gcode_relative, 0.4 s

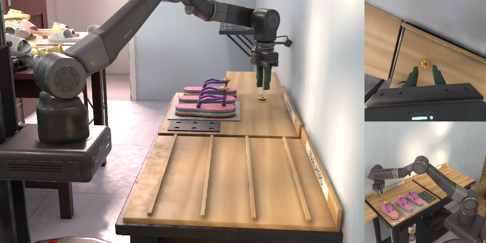R 653 392 66, 0 -1 -100, 46 -89 0, 36. Base. Camera 531 -1320 459, -9 95 -30, 100 9 -1

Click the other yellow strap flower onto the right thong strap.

G91 G1 X0.2 Y-0.5 Z-11.0
